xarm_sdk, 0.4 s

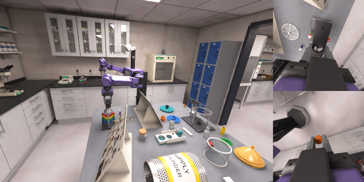R 447 -161 312, 0 0 -100, 94 -35 0, 26. L 520 580 222, -1 0 -100, 99 -17 -1, 41. Base. Camera 683 1521 646, -40 -86 -32, -91 41 4
right.set_servo_cartesian([446.8, -161.1, 312.0, 180.0, 0.0, 69.8])
right.set_gripper_position(239)
left.set_servo_cartesian([520.1, 580.1, 222.2, -179.7, 0.1, 80.1])
left.set_gripper_position(374)
base.move(0.0, 0.0, 0.0)

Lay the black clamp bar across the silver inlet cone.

right.set_servo_cartesian([447.0, -160.4, 312.1, 180.0, 0.0, 69.8])
right.set_gripper_position(159)
left.set_servo_cartesian([523.0, 577.8, 214.8, -179.8, 0.2, 79.8])
left.set_gripper_position(302)
